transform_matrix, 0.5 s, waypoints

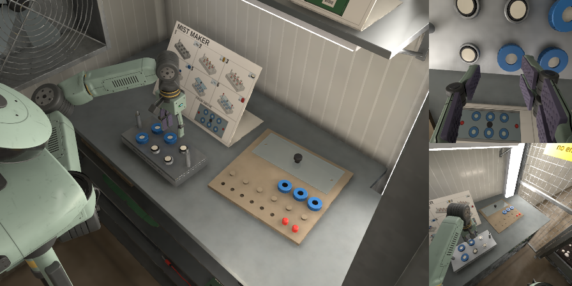R 656 107 106, 0 0 -100, -8 100 0, 52. Camera 33 -721 1074, 49 50 -71, 71 -70 0
matrix: -0.997 -0.078 0.001 0.656 -0.078 0.997 -0.002 0.107 0.000 -0.002 -1.000 0.106; gripper: 0.052

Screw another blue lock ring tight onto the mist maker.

matrix: -0.701 -0.713 0.004 0.701 -0.713 0.701 -0.005 -0.024 0.001 -0.006 -1.000 0.129; gripper: 0.056
